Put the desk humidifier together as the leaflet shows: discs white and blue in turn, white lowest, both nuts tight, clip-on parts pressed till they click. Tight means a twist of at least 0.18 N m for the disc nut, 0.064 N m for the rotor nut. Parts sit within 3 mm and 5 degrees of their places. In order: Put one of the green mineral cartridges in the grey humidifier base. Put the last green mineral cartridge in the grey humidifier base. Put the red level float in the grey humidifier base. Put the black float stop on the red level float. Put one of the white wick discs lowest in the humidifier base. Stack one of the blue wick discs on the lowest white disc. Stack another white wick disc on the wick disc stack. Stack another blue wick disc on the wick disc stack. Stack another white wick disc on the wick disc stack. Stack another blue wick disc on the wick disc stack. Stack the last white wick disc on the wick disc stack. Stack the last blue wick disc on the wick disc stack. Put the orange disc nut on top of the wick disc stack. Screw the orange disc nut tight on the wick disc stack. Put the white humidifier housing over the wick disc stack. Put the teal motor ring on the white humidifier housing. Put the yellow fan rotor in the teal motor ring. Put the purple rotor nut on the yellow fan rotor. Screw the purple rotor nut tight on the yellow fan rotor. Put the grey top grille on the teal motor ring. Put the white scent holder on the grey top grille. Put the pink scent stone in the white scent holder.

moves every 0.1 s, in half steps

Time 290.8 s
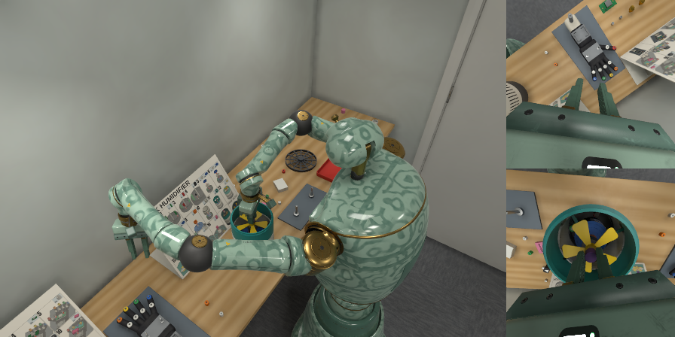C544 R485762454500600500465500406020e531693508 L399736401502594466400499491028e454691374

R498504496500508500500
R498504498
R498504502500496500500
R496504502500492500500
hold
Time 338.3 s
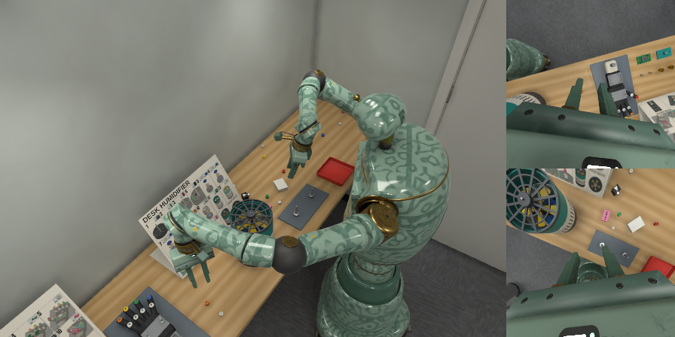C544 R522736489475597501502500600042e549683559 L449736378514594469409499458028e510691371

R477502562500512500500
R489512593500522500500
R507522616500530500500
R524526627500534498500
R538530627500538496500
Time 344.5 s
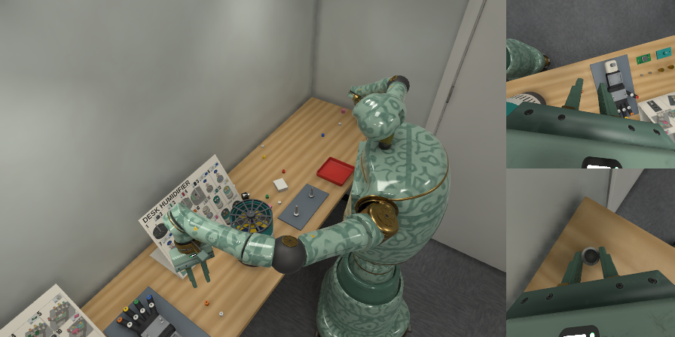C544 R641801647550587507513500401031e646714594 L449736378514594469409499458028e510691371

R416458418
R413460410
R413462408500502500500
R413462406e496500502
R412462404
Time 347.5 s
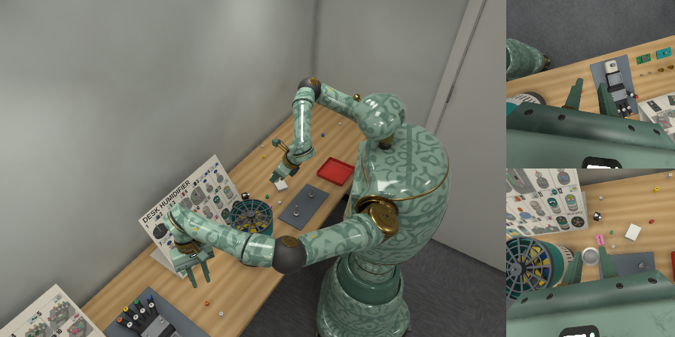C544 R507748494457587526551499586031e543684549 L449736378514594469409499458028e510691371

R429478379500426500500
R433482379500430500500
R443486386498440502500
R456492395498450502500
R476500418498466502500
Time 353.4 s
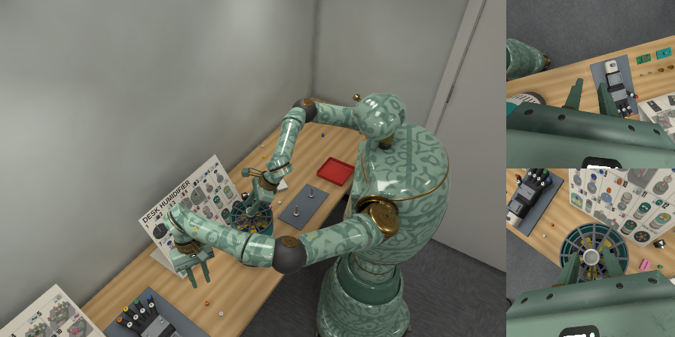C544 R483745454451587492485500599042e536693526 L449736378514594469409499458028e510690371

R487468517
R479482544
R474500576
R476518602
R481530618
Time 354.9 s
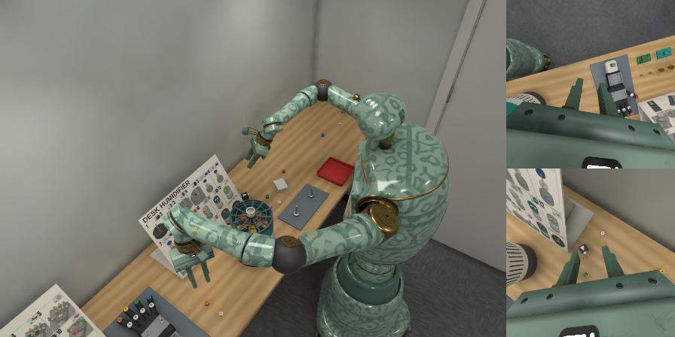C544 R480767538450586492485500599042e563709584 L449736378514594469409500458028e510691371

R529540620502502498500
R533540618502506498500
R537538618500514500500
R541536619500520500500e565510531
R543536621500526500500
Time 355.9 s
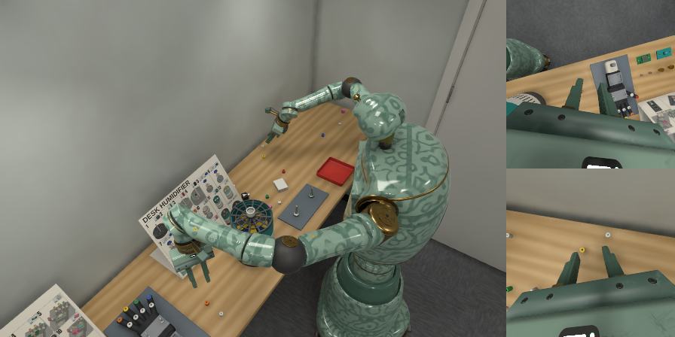C544 R503787602452587514528501596042e597717600 L449736378514594469409499458028e510690371

R567526611502540500500e545502507
R573524611502542500500e542498505
R577522611502542500500
R583522610502544500500
R584520606500544500500
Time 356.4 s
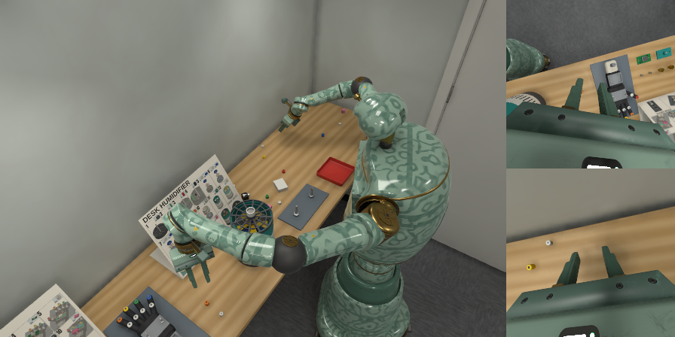C544 R523793632462587531563500578042e609718601 L449736378514594469409499458028e510690371

R588516602500544500500
R592514599502542500500
R593510595502540500500
R599510593500540500500
R603508586500540498500
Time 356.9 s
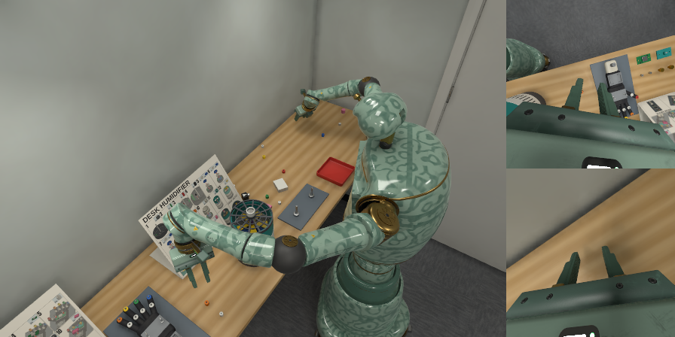C544 R548797658476587543588500548042e617718601 L449736378514594469409499458028e510690371

R605506582502538498500
R606502580502534500500
R612502576500530500500
R613500568500528500500
R613498562502524498500
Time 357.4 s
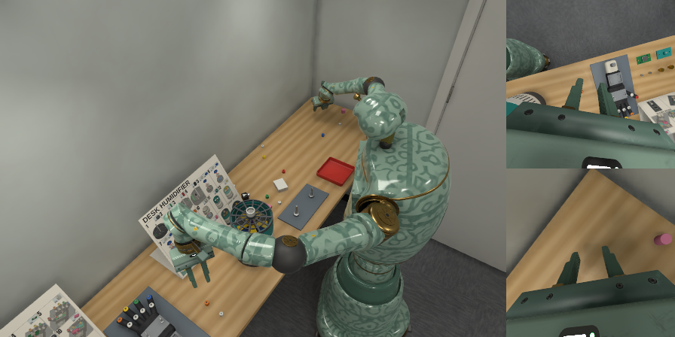C544 R578799678490587548598500520042e622718600 L449736378514594469409499458028e510690371

R613496556502518498500
R614494547500510500500
R611494536
R608494524
R589496511
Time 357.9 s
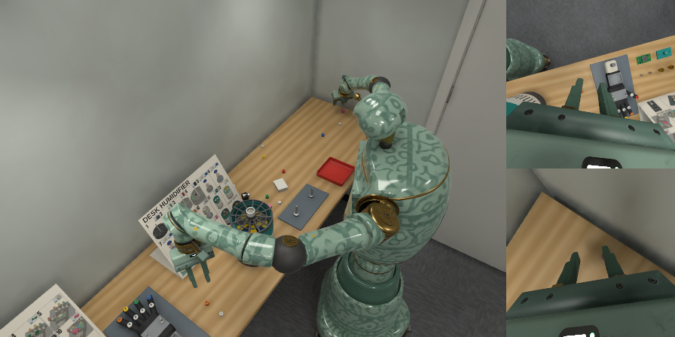C544 R604798688493587549599500514042e628718599 L449736378514594469409499458028e510690371

R564498499
R536502493
R516506495
R504508498
hold
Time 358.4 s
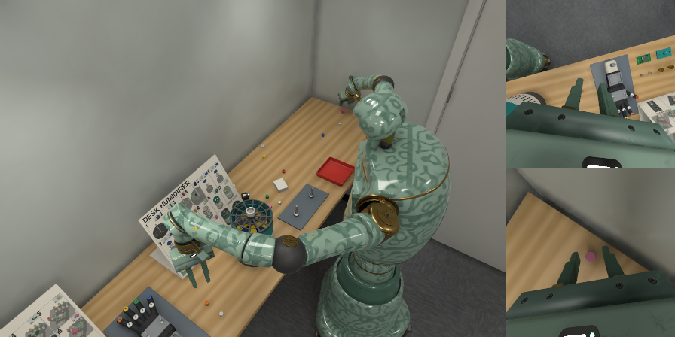C544 R614799688493587549599500514042e631716599 L449736378514594469409499458028e510690371

R500502500
hold
hold
hold
R496514500
R494528498
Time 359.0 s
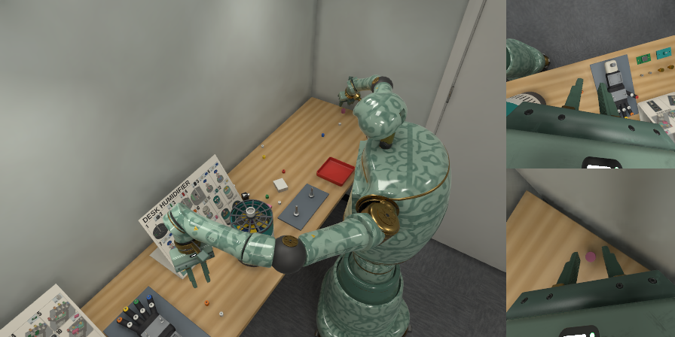C544 R613801688493587549599500514042e630717599 L449736378514594469409499458028e510690371

R494538498
R498538500
R500528500
R500512500
R500502500
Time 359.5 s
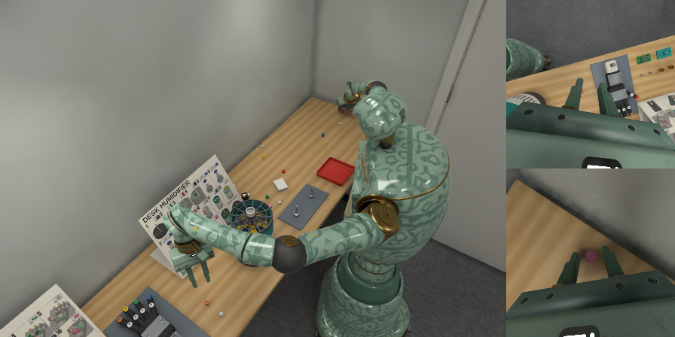C544 R612808688494587549599500514042e625723599 L449736378514594469409499458028e510690371

hold
hold
R500498500500500500460
R500498500500500500460
R502500500500500500466
hold
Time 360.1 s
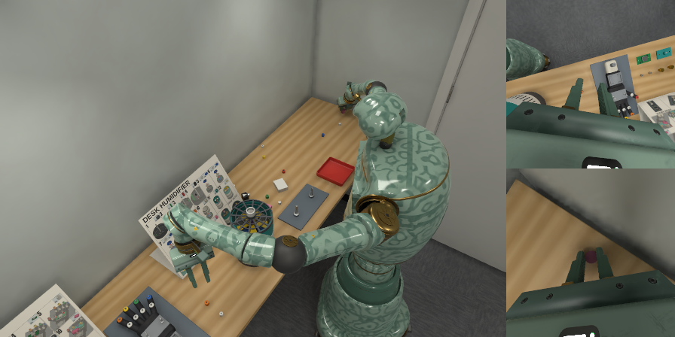C544 R613808688494587549599500514021e625723599 L449736378514594469409499458028e510690371

hold
hold
R498488500
R492476501
R470476500
R443482494
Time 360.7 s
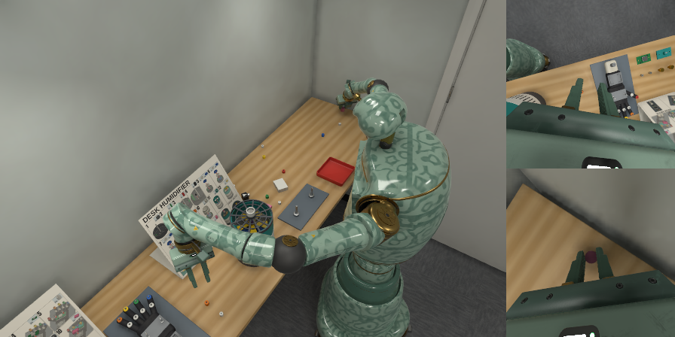C544 R610805688494587549599500514021e626721599 L449736378514594469409499458028e510690372

R418480478500498500500
R405470461500494500500
R399462441500484500500
R402460425500478500500
R405460413498474500500
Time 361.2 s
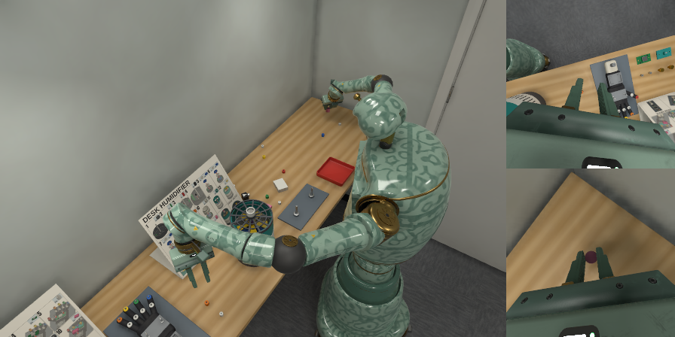C544 R588798678490587548598499522021e631715599 L449736378514594469409499458028e510690372

R411462409498470500500
R416462404498468500500
R418462400498468500500
R420462396498466500500
R424464393498464498500
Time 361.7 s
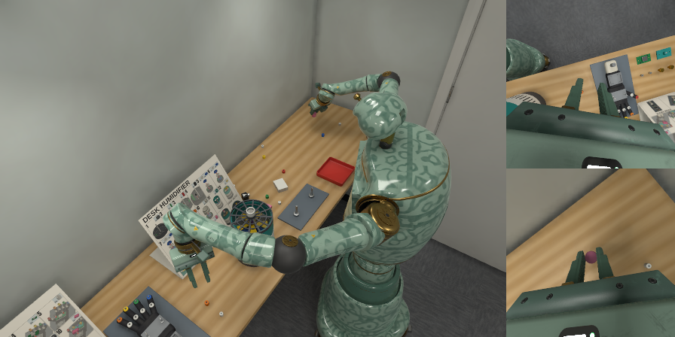C544 R564786652477587544588499547021e636711597 L449736378514594469409499458028e510690371

R428464391496462498500
R429464389496462500500
R429464387498460500500
R431464385498460498500
R435464385498460498500
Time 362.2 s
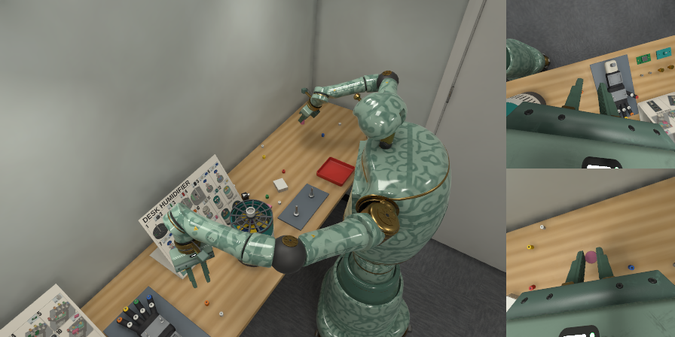C544 R545776623464587533567499574021e634711598 L449736378514594469409499458028e510690371

R435464381498460498500
R437464380498460498500
R439464382498460500500
R439466380498462500500e435508511
R441466378498462500500
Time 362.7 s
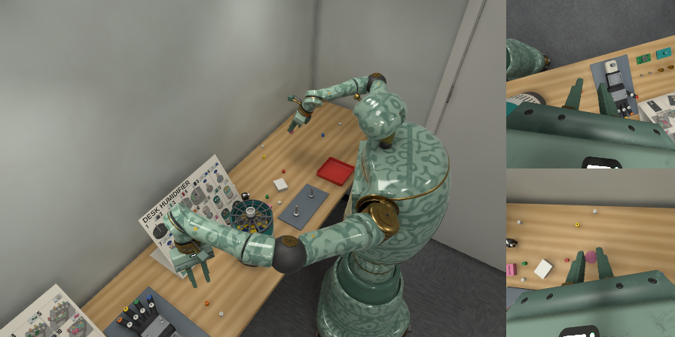C544 R529766592455588518536499593021e621714601 L449736378514594469409499458028e510690371

R443462380500462500500
R447466380498464498500
R447464378498466500500
R449466378498468500500e401494486
R451466377500468500500e398488478
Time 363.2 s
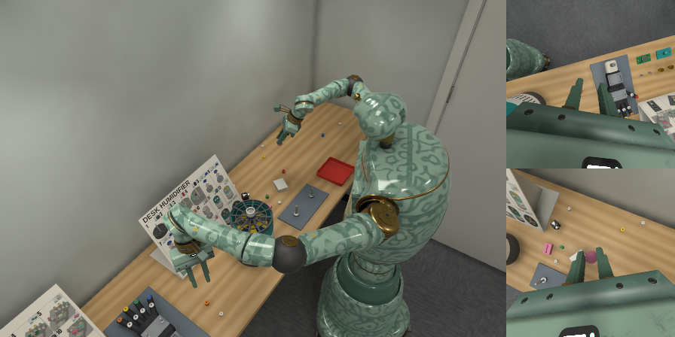C544 R512755556452588501501499600021e595714599 L449736378514594469409499458028e510690371

R453466377500470500500e395488468
R452466375498470502500e394488458
R455466377498472502500
R458466375498474502500
R460468375498476502500
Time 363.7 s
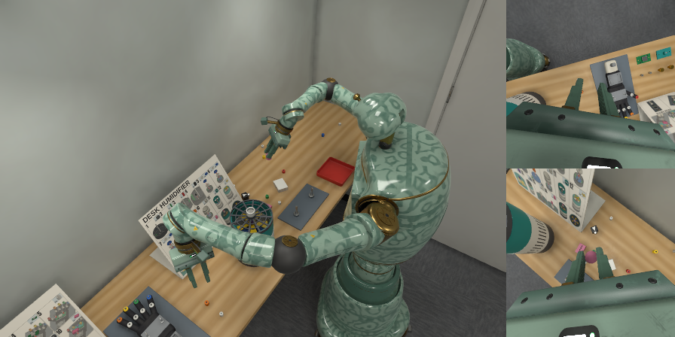C544 R500747523454588488474499597021e567710587 L449736378514594469409499458028e510690371

R462472374500478502500
R462472373500480502500
R466474372498486502500
R468474372498490502500
R474478374
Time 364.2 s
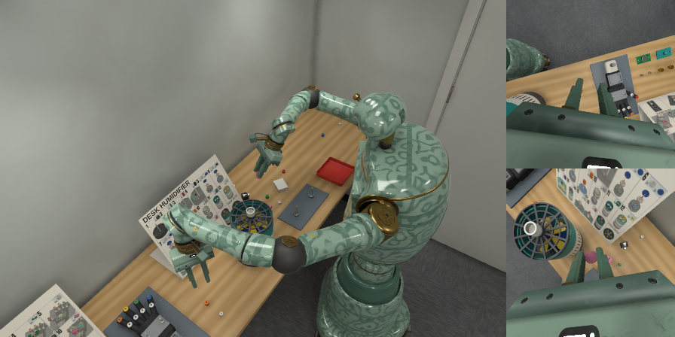C544 R490740489456588481459499591021e545704563 L449736378514594469409499458028e510690371

R480484373498500502500
R489492382
R498500396
R508506421
R512510451498502502500
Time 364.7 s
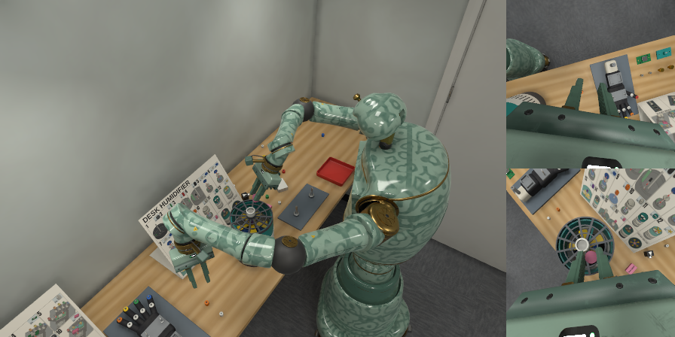C544 R488739460456588481459499591021e536701538 L449736378514594469409499458028e510690371

R508510479
R504510496
R500506502
R500502500
R502500500
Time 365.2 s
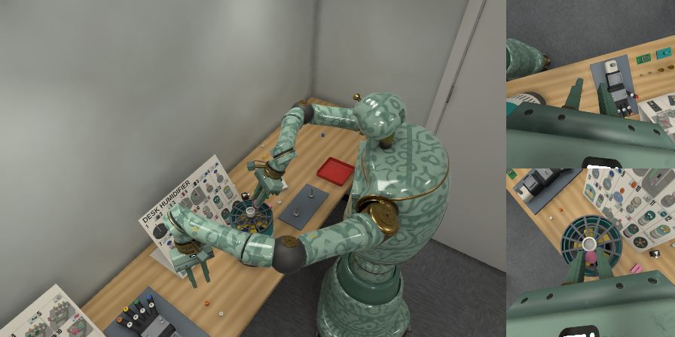C544 R489741457455587481460499592021e535702536 L449736378514594469409499458028e510690371

R502500500
hold
hold
R487500493
R473502486
R471504484
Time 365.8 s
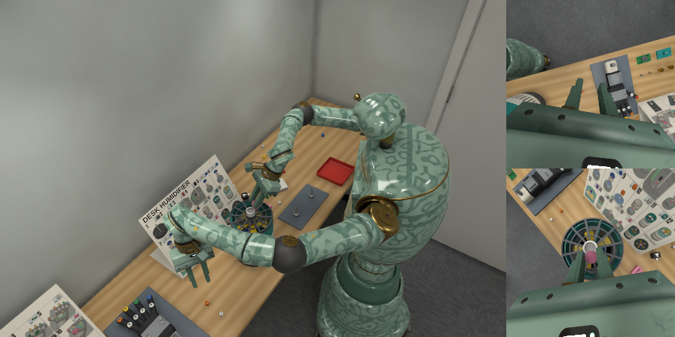C544 R486741455455587481460499592021e535703533 L449736378514594469409499458028e510690371

R477506486
R485506493
R496504498
hold
hold
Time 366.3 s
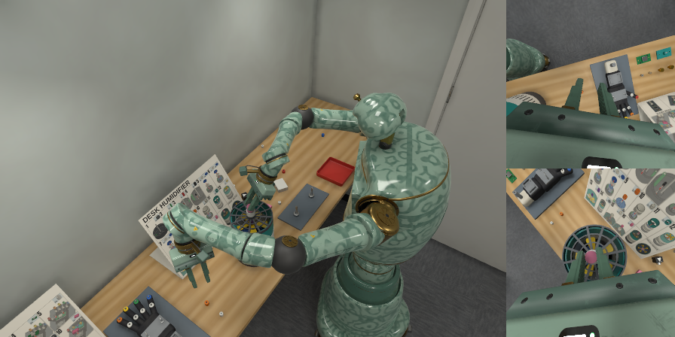C544 R483742453455587481460499592021e534704531 L449736378514594469409499458028e510690371

hold
R502502500
R502506500
R502508500
R500508500
R500506500
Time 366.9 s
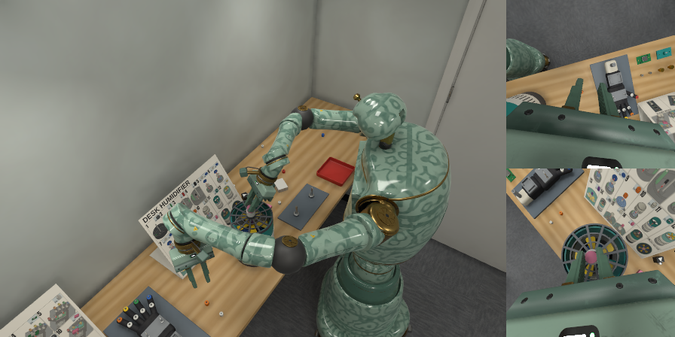C544 R483744453455587481460500592021e534705531 L449736378514594469409499458028e510690371

R502506500
R502508500
R500508500
R500506500
hold
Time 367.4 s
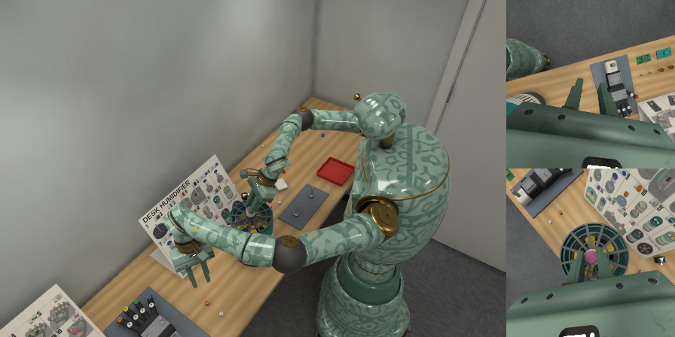C544 R483746453454587481460499592021e534706531 L449736378514594469409499458028e510690371

hold
R500500500
hold
hold
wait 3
R502500500500500500515
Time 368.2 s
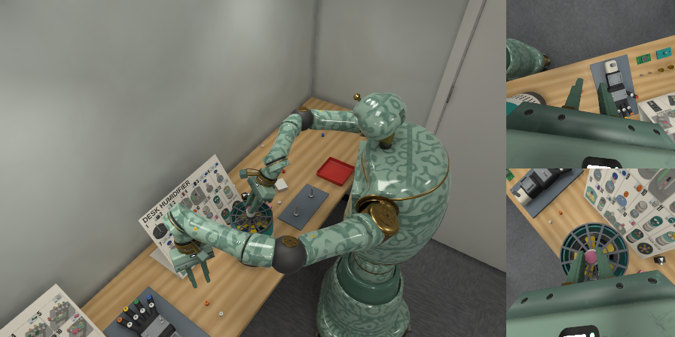C544 R483746453455587481460499592021e534706531 L449736378514594469409499458028e510690371

R502500500500500500512
hold
hold
R500488502
R500470502
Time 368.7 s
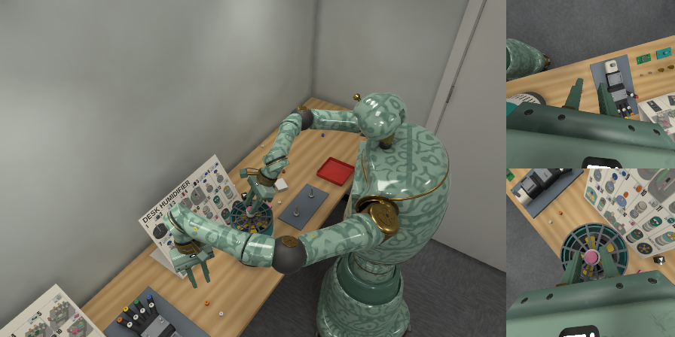C544 R483744454455587481460499592033e534705531 L449736378514594469409499458028e510690371

R505454514500500500537
R515444535
R523446566
R531454596
R534464608
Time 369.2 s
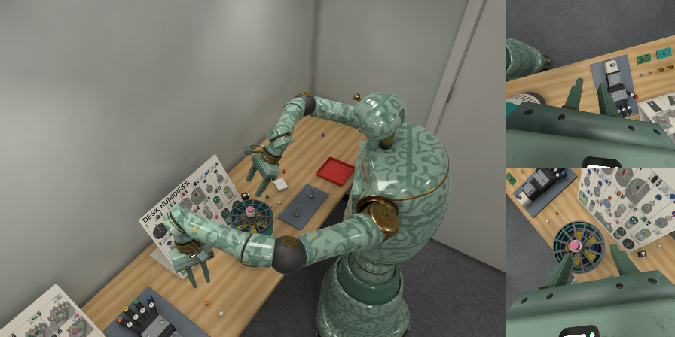C544 R488731470454587481460499592070e538698544 L449736378514594469409500458028e510690372

R534474606
R526484584500500498500
R519492559
R513498535
hold
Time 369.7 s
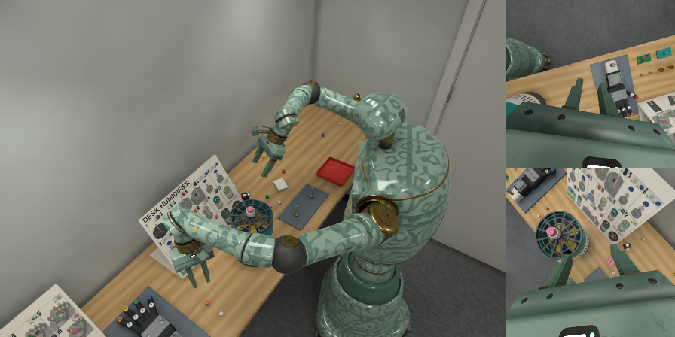C544 R493728487455587480460500591070e546697562 L449736378514594469409500458028e510690371

hold
hold
hold
hold
hold
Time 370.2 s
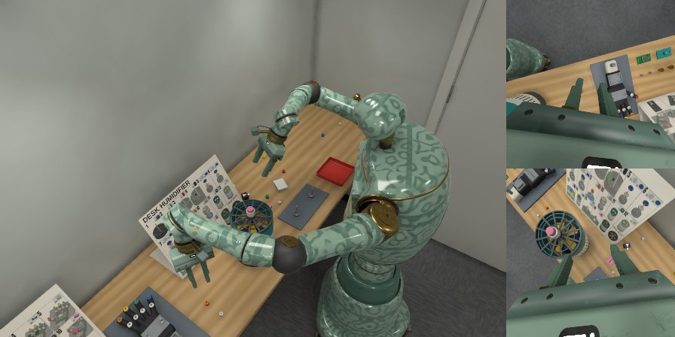C544 R493729487455587480460500592070e546697562 L449736378514594469409499458028e510690371

hold
hold
hold
hold
hold
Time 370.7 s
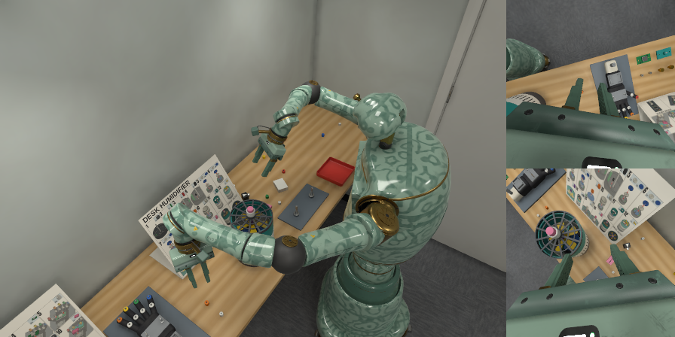C544 R493729487455587480460500592070e546697562 L449736378514594469409499458028e510690371

done
